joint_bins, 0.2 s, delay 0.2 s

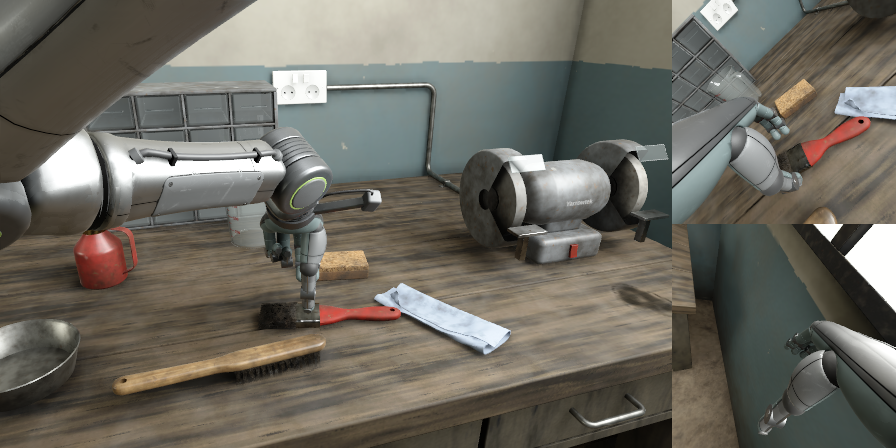R joints 14 53 121 45 -88 28, 568 -451 273, 0 0 -100, 100 0 0, 114, tips 18 -13 147, 25 124 148, 5 125 149, -15 125 145, -33 123 122. L joints -27 55 115 19 -56 57, 361 607 63, 0 0 -100, -85 -53 0, 68, tips 17 -13 148, 29 -98 149, 7 -99 149, -12 -48 79, -25 -46 71. Torso joints 883. Camera -170 280 435, 81 43 -40, 47 -88 1

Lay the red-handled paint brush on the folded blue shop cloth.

128 128 128 128 128 128 255 128 128 128 128 128 128 128 128 128 128 128 128 128 128 128 130 117 120 121 131 121 152 128 128 128 128 128 128 128 128 128 128 128 128 128 128 128 128
